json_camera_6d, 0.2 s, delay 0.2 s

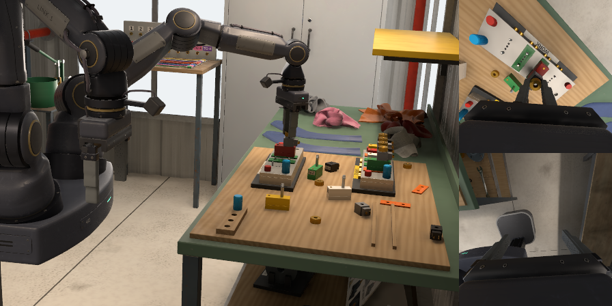R -207 53 1105, -4 96 27, -22 26 -94, 110. L 169 -61 1845, -5 96 27, -38 -27 89, 23. Base. Camera 562, 4 -96 -27
{"right": {"position": [-0.207, 0.053, 1.105], "rotation": [0.976, 0.097, -0.197, -0.215, 0.259, -0.942], "gripper": 0.110}, "left": {"position": [0.169, -0.061, 1.845], "rotation": [-0.926, 0.061, -0.373, -0.375, -0.267, 0.888], "gripper": 0.023}, "base": [0.000, 0.000, 0.000]}

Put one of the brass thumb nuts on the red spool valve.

{"right": {"position": [-0.207, 0.053, 1.105], "rotation": [0.976, 0.097, -0.196, -0.215, 0.259, -0.942], "gripper": 0.110}, "left": {"position": [0.170, -0.059, 1.845], "rotation": [-0.926, 0.068, -0.371, -0.375, -0.268, 0.887], "gripper": 0.038}, "base": [0.000, 0.000, 0.000]}
